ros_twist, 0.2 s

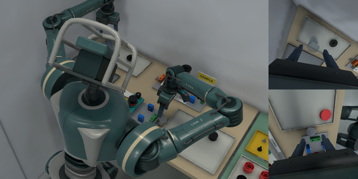R 363 -36 79, -20 4 -98, -94 -29 18, 55. L 504 482 154, 0 2 -100, 43 -90 -2, 70. Base. Camera -390 -606 1192, 49 49 -72, 71 -70 1

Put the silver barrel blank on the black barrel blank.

right_twist: {linear: {x: 0.018, y: -0.021, z: -0.047}, angular: {x: 0.05, y: 0.13, z: -0.57}}
right_gripper: {position: 0.055}
left_twist: {linear: {x: 0.000, y: 0.000, z: 0.000}, angular: {x: 0.00, y: 0.00, z: 0.00}}
left_gripper: {position: 0.070}
cmd_vel: {linear: {x: 0.000, y: 0.000}, angular: {z: 0.00}}
